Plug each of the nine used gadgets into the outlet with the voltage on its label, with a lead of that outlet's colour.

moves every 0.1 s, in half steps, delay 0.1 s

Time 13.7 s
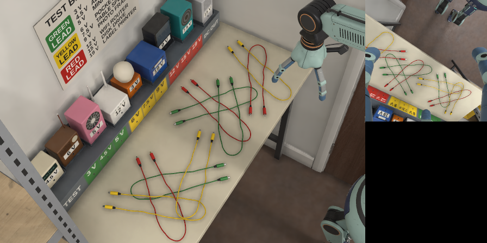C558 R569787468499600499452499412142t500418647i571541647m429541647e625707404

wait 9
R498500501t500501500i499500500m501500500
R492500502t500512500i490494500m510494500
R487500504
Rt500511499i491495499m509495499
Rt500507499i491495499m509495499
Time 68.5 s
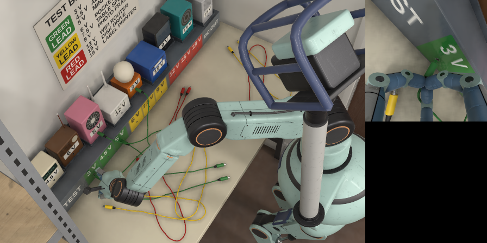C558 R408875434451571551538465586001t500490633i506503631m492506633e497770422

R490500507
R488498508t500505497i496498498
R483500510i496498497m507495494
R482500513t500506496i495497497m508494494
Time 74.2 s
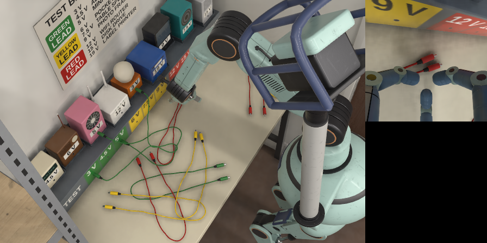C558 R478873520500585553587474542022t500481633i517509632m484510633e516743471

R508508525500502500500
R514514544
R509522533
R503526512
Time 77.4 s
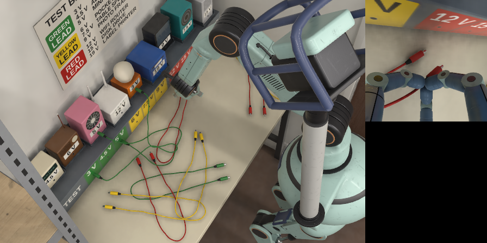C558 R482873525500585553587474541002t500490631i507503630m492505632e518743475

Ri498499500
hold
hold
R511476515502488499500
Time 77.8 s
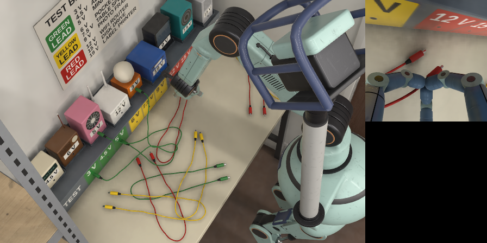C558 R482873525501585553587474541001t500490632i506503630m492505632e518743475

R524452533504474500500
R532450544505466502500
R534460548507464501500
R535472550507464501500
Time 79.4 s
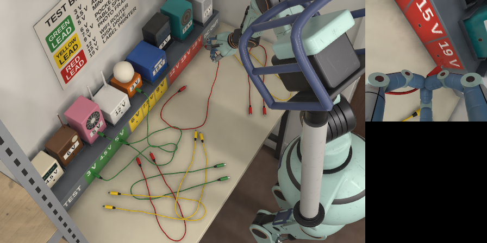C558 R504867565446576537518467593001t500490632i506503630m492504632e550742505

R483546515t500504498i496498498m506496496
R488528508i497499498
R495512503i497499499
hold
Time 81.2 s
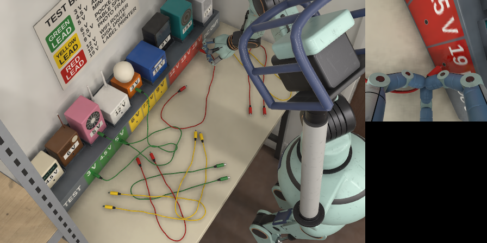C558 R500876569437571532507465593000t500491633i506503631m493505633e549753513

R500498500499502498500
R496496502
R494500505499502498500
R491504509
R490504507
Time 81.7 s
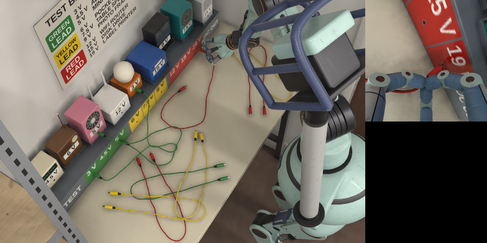C558 R499876570438572532508465593000t500491633i506503631m493505633e549753513

R491500504
hold
Rt500505497i496498498m507496495
Ri496498497
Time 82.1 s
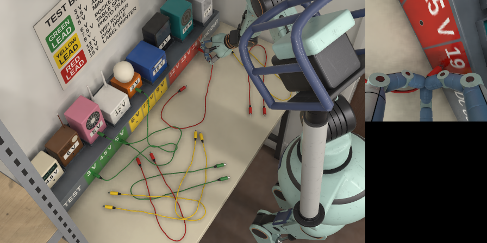C558 R498876571439572532508465593000t500491633i506503631m492504633e548753513

Rt500506496i495497496m508495494
R495500504
R490500507
R483500510
R479500512
R478500515
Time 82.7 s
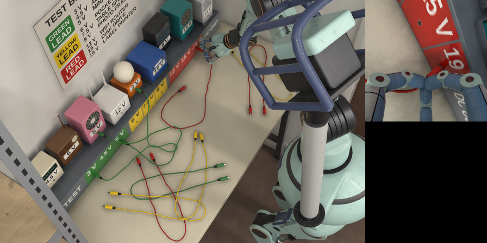C558 R497876572439572532508465593001t500490633i506503630m492504633e547754513

R483498510
hold
R493498503
R501498497
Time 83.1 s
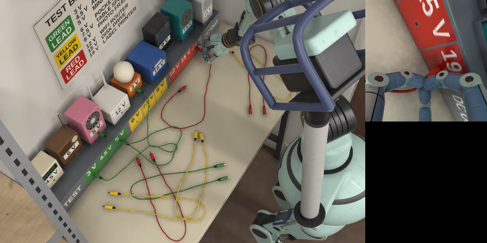C558 R496876572439573532508465594001t500489633i505502630m491503632e547755513

R503500496
hold
hold
Rt500505497i497498498m507496495
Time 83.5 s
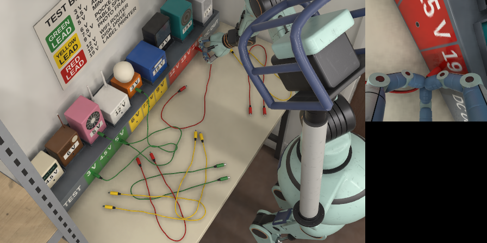C558 R496876572439572532508465593001t500491633i505503630m492504633e547754513

Rt500499498i502502500m501500497
Rt500492500i509505502m494504499
Rt500490501i511506502m492505500
Rt500491501i509505502m491505501
Rt500496500m495503501
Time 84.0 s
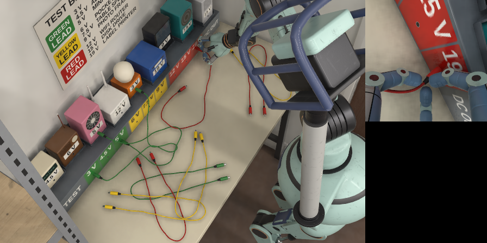C558 R497876572439572532508465593016t500483633i513508632m486508632e547754513

hold
hold
R502500499
R504500498
R507494497
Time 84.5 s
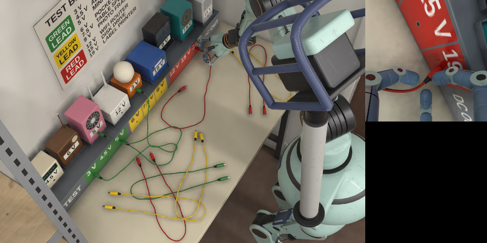C558 R497876572439572532508465593023t500480633i516509633m483510633e547754513

R508488494
R513478489
R520468486
R523460474498504501500
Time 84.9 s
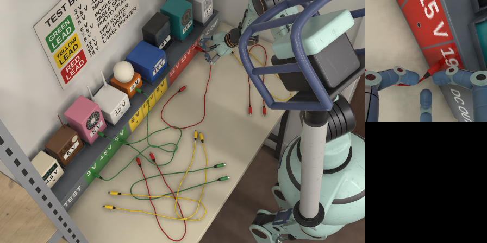C558 R500871569439572532508465593023t500480633i516509633m483510633e549749511

R521462457498510501500
R514464440498518501500
R500468431496528500500
R488476428496534500500
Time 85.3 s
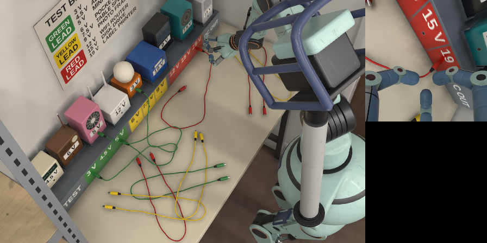C558 R503864560442572538518466592023t500480633i516509633m483510633e550741504

R481484432496536502500
R474490437495538503500
R467494440495538503500
R464496444496538502500
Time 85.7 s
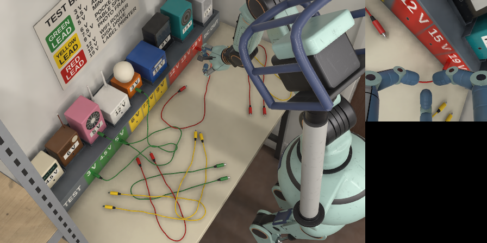C558 R499861545453573550544470585023t500480633i516509633m483510633e543733491

R463498447496538502500
R462498447496538502500
R463498447497538504500
R463498445497538504500
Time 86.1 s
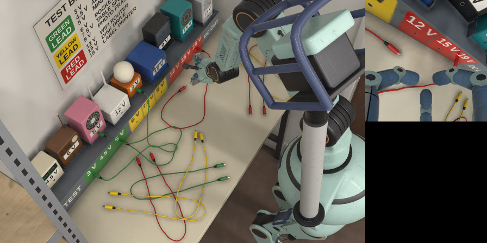C558 R491860533467574559566473570023t500480633i516509633m483510633e534732480

R461500446497538504500
R458506449497538504500
R453516454497538504500
R450530469497538504500
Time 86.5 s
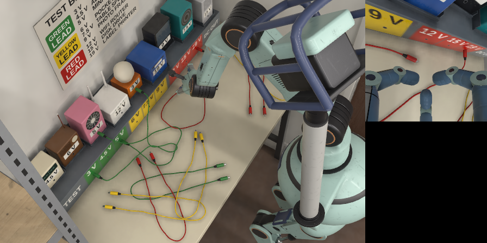C558 R483861522483574565584477549023t500480633i516509633m483510633e525733470

R448546489499538503500
R456554505499532503500
R468550516499522503500
R478534515499514503500
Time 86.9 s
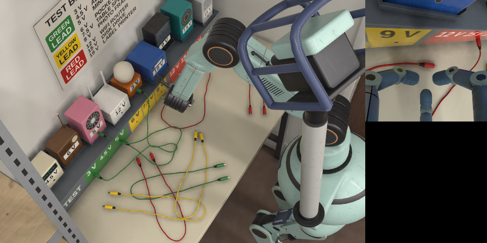C558 R472872521499575566594479525023t500480633i516509633m483510633e511748468

R491516509
hold
hold
hold
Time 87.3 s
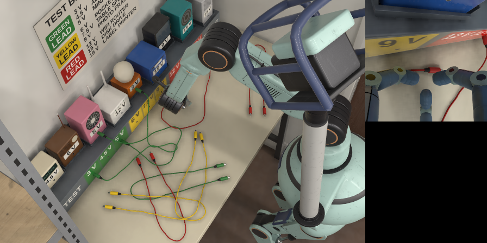C558 R471874522500575566595480523023t500480633i516509633m483510633e510750469

hold
hold
R500498500
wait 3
R501508517
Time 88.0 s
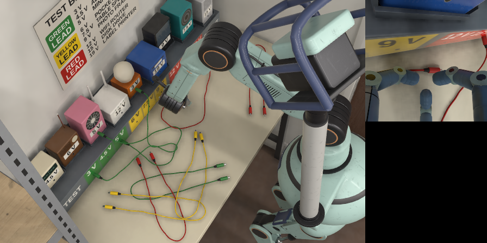C558 R471874522500575566595480523023t500480633i516509633m483510633e510750469

R503516534
R502520541
R502522537500502500500
R502526523
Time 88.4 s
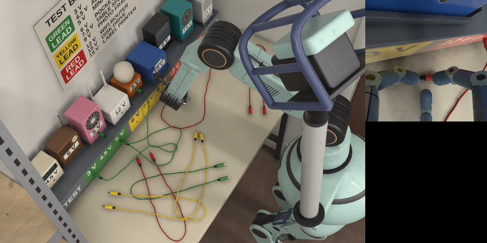C558 R471877528500575566595480523023t500480633i516509633m483510633e509753472

R500528509
R500522500
R500518500t500506500i496498500m502497501
R499516503
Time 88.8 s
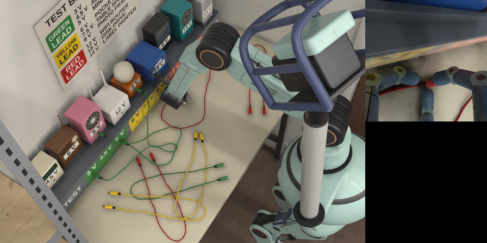C558 R471881530501575566595479522020t500480633i516509633m489511630e508757474

Ri496498500m499496503
Rt500505500i495497500m498496503
Rt500504500m498495503
Rt500505500i495497500m498495503
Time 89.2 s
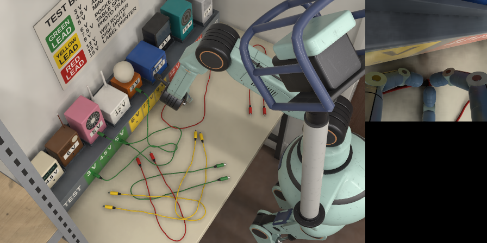C558 R472882530502576565595479522009t500488633i511506633m493510630e508758474

Rt500505500i495497500m499495503
Rt500505500i499500500m499495503
Rt500500499m499494502
Rm499494503
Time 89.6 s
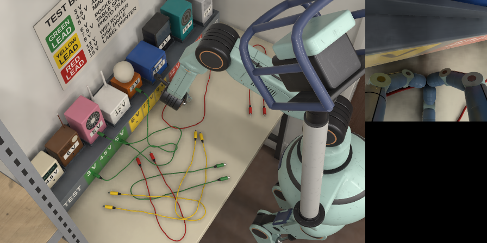C558 R471882530501575566595479522003t500491634i510504634m496508630e508758475

Rm499495503
Rm499495503
Rm500495503
hold
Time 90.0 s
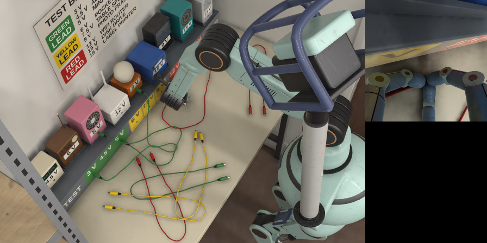C558 R471882530501575566595479522003t500490633i512504634m499506630e507758475

Rm500495503
Ri495501498m497497501
Rt500504498i492500496m499496499
R502506504t500506496i489498494m502495497
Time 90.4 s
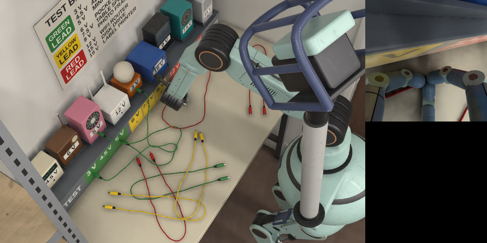C558 R471882530501575566595479522003t500489633i513503634m501504631e507758475

R502504504t500506496i488498493m503494496
R501494502
R501484502t500503499i492501497m501496499
R504476498t500503498i493501496m502496498
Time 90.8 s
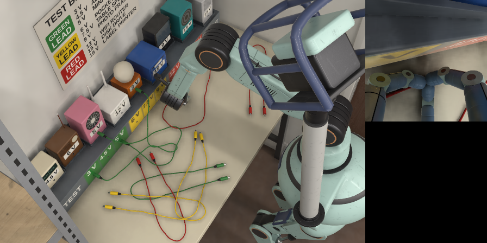C558 R471882531501575566595479522000t500492632i510501632m499504631e508758475

R508472494t500504498i492500496m503495498
R510466493t500505497i491499495m504494496
R509464496m505494496
R505476497i490499495
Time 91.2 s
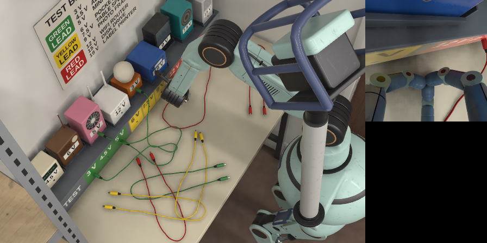C558 R473876530501575566595480522000t500492632i510501633m499504631e510752473

hold
Rt500504498i492500496m503495498
Rt500502499i496502498m500497499
R499500498t500501499i496501498
R497500490t500498499i499502498m496499500
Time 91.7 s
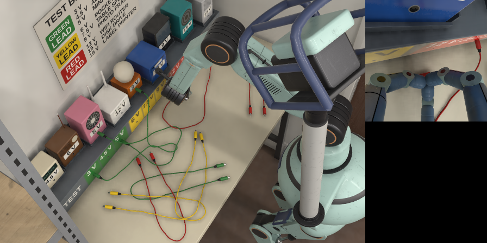C558 R473873529501575566595480522000t500492633i510502633m498504632e512750473

R496500482t500493500i504505499m489503501
R493498477t500490499i507507499m485506501
R493498477t500491500
R493500477t500495500
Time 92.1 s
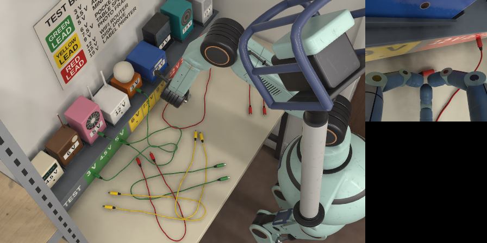C558 R472872526501575566595480522011t500485633i513506632m490506632e511749471

R492500479
R496500487
Ri500501500m501500500
Rt500501500m501500500
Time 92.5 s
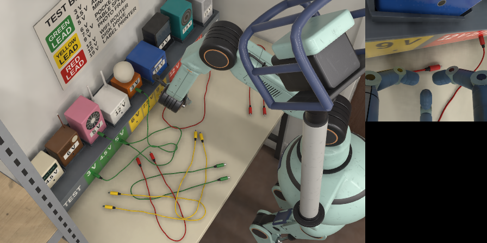C558 R471872522501575566595480522023t500480633i517509632m483510632e510749468

hold
R500500504500498500500t500494500i505503500m494503500
R505504520498488496500t500492500i506504500m493504500
R513510536497476490500
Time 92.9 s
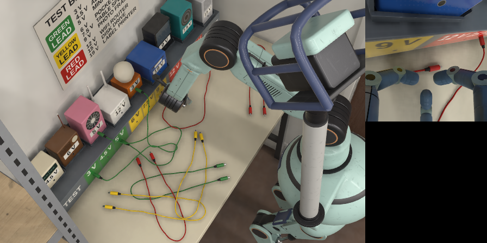C558 R471872523500575566595479524027t500478633i519511632m481511632e511749469

R515512546496472487500
R514512549494470487500
R513512547495470489500
R514512542497474488500
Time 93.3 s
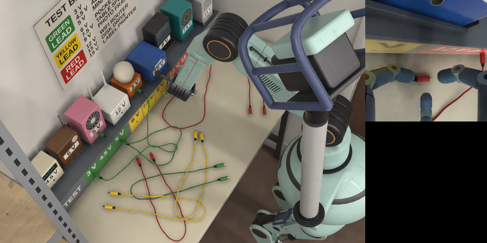C558 R474875533493578563585472544037t500473633i523513632m477513632e514749475

R508520527497484493500
R501526511499494498500
R496524502
R497516499
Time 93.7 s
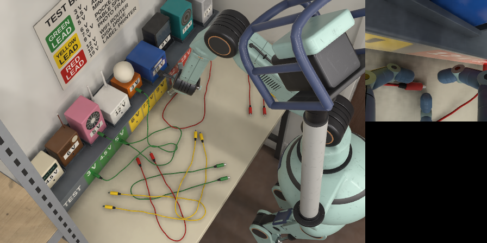C558 R475880538490579561579469553038t500473633i523513632m477514632e515752481

R506508495
R514502491
R519502489
R522502485
